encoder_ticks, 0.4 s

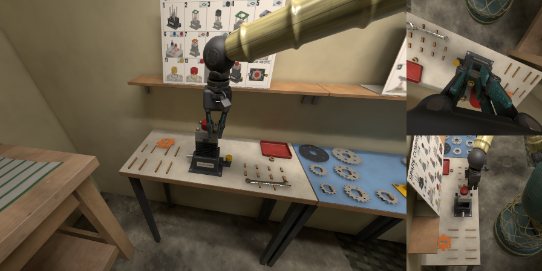R joints 151 24 49 114 -41 -68 62, 584 -31 222, 1 1 -100, 5 100 1, 19. Torso joints 443. Camera 138 1 509, 82 2 -57, 2 -100 0
3767,2324,2605,3348,1586,1277,2754,19,443

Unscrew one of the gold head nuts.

3761,2332,2616,3347,1577,1267,2706,1,442
